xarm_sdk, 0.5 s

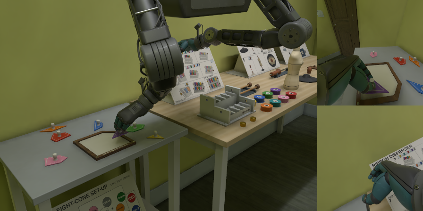R 339 -144 275, 37 76 -54, 90 -44 0, 50, tips 15 14 124, 21 79 125, 4 79 126, -12 80 122. L 165 256 73, 54 12 -83, 23 -97 1, 3, tips 16 -33 124, 16 -58 126, 6 -45 63, -10 -43 56. Base. Camera -777 756 580, 75 -55 -37, -60 -80 -2
right.set_servo_cartesian([339.4, -143.5, 275.0, 179.7, -57.5, 64.3])
right.set_gripper_position(441)
right.move_thumb(15.0, 14.3, 124.5)
right.move_index(21.0, 79.0, 125.2)
right.move_middle(4.0, 79.2, 125.6)
right.move_ring(-12.5, 80.0, 121.8)
left.set_servo_cartesian([165.3, 256.2, 72.5, 179.5, -33.6, 13.8])
left.set_gripper_position(26)
left.move_thumb(15.7, -33.4, 124.0)
left.move_index(16.5, -58.1, 125.7)
left.move_middle(6.4, -44.6, 62.8)
left.move_ring(-10.2, -42.9, 55.6)
base.move(0.0, 0.0, 0.0)

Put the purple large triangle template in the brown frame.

right.set_servo_cartesian([339.7, -143.4, 275.2, 179.6, -57.5, 64.3])
right.set_gripper_position(440)
right.move_thumb(15.1, 14.5, 124.8)
right.move_index(21.0, 78.8, 125.9)
right.move_ring(-12.5, 79.8, 121.7)
left.set_servo_cartesian([155.2, 261.4, 47.8, 179.7, -33.3, 17.1])
left.set_gripper_position(0)
left.move_thumb(17.1, -44.2, 120.9)
left.move_index(17.7, -47.7, 121.8)
left.move_middle(6.4, -44.5, 63.2)
left.move_ring(-10.2, -42.6, 55.9)
base.move(-0.1, -0.2, 0.0)
